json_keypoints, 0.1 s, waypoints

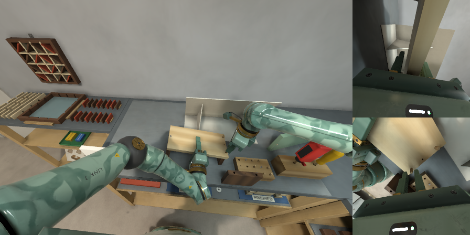R 436 -204 139, -1 15 -99, 86 -51 -8, 17. L 477 -64 109, 100 0 0, 0 -16 99, 36. Base. Head 5 46. Camera 130 6 626, 70 6 -72, 8 -100 0
{"right": {"points": [436.9, -222.2, 257.9, 420.3, -194.9, 140.8, 452.2, -213.7, 137.8]}, "left": {"points": [357.0, -63.8, 108.6, 477.0, -68.3, 136.2, 477.0, -59.2, 81.0]}, "base": [0.0, 0.0, 0.000], "head": [0.081, 0.798]}

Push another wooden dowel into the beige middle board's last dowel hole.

{"right": {"points": [437.4, -222.5, 257.1, 427.6, -199.1, 139.4, 444.9, -209.4, 137.7]}, "left": {"points": [357.2, -63.4, 108.3, 477.1, -67.8, 136.4, 477.3, -59.1, 81.2]}, "base": [0.0, -0.1, 0.000], "head": [0.074, 0.798]}
